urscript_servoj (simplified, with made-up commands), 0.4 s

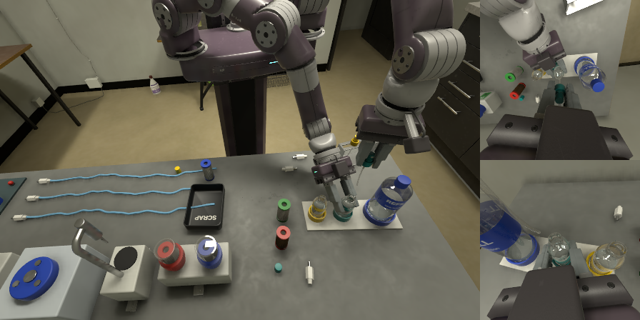R joints -46 69 31 56 53 -40 -23, 548 154 55, 83 11 -55, 15 -99 2, 34. L joints -3 37 22 76 0 45 155, 528 168 212, 0 -1 -100, 45 89 -1, 21. Torso joints 798. Base. Camera 793 -141 596, -66 7 -75, 19 98 -7
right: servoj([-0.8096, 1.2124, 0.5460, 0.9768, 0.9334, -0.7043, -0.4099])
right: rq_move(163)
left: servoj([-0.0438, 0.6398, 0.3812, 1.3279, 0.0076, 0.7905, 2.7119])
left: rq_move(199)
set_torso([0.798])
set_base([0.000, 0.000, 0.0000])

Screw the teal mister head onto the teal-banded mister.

right: servoj([-0.8099, 1.2141, 0.5453, 0.9755, 0.9341, -0.7055, -0.4104])
right: rq_move(255)
left: servoj([-0.0624, 0.7005, 0.3779, 1.2798, 0.0110, 0.7725, 2.8394])
left: rq_move(254)
